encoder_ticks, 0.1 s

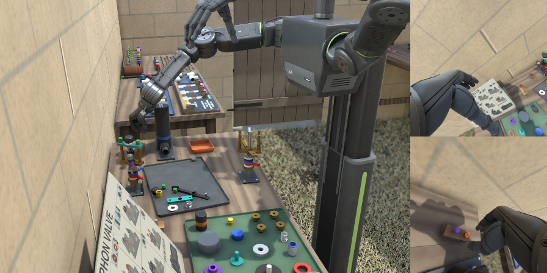R joints 88 24 -125 59 66 -66 92, 646 -293 948, -15 -14 -98, 71 -70 -1, 15, tips 13 20 105, 13 59 105, 5 36 63, -8 34 56, -18 33 50. L joints 153 53 -130 85 108 -73 24, 542 340 1389, 0 0 -100, -100 0 0, 81, tips 13 10 103, 18 -89 104, 3 -90 105, -11 -90 102, -24 -88 86. Torso joints 837. Base. Camera 785 1095 1522, -26 -88 -40, -96 29 -3
3050,2322,622,2722,2799,1296,3092,15,13,20,105,13,59,105,5,36,63,-8,34,56,-18,33,50,3785,2648,565,3014,3272,1221,2322,81,13,10,103,18,-89,104,3,-90,105,-11,-90,102,-24,-88,86,837,0,0,2048

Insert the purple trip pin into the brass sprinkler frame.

3035,2316,629,2699,2792,1301,3085,15,13,20,105,13,59,105,5,36,62,-8,33,56,-18,33,50,3785,2648,565,3015,3272,1221,2322,81,13,10,103,18,-89,104,3,-90,105,-11,-90,102,-24,-88,86,837,0,0,2048
